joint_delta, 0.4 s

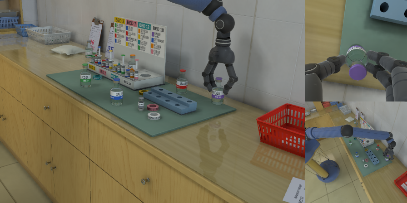R joints -13 106 -40 46 -54 46 3, 283 -1211 99, 0 -2 -100, 57 82 -1, 42, tips 0 -33 176, 15 32 178, -15 30 178. Torso joints 661. Base. Camera -1157 -1157 544, 93 14 -34, 17 -99 4

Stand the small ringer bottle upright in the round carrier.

R595554418615530474569485t500513497i500488497m500489497 B500500500
